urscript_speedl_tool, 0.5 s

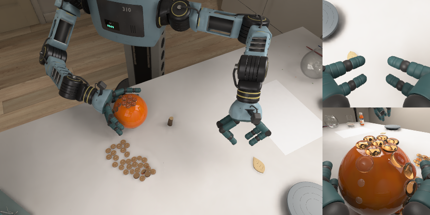R -102 667 506, 93 25 -27, -28 0 -96, 112, tips 19 -83 121, 19 83 121, -19 83 121, -19 -83 121. L 231 620 352, -3 84 -53, -100 -1 5, 33, tips 18 25 110, 19 -25 110, -19 -24 109, -19 25 110. Camera 719, 0 79 62, 100 0 0

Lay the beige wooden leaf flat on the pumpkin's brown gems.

speedl(in_tool([0.000, 0.000, 0.000, 0.00, 0.00, 0.00]), a=5) # right
rq_move(0) # right
set_thumb([0.000, 0.000, 0.000]) # right
set_index([0.000, 0.000, 0.000]) # right
set_middle([0.000, 0.000, 0.000]) # right
set_ring([0.000, 0.000, 0.000]) # right
speedl(in_tool([0.014, -0.135, 0.104, 0.33, 0.05, -0.48]), a=5) # left
rq_move(179) # left
set_thumb([0.000, 0.000, 0.000]) # left
set_index([0.000, 0.000, 0.000]) # left
set_middle([0.000, 0.000, 0.000]) # left
set_ring([0.000, 0.000, 0.000]) # left
